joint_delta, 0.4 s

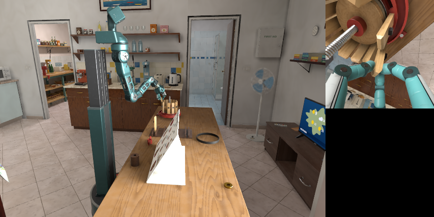R joints -57 10 113 -24 -77 -114, 349 389 176, 7 50 -87, -100 5 -5, 7, tips 0 -18 152, 6 4 148, -9 5 149. Torso joints 798. Base. Camera 530 -1554 635, -8 96 -28, 100 8 0

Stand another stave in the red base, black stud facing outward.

R513529471514459517510t499539470i492480490m518475480 B500500500
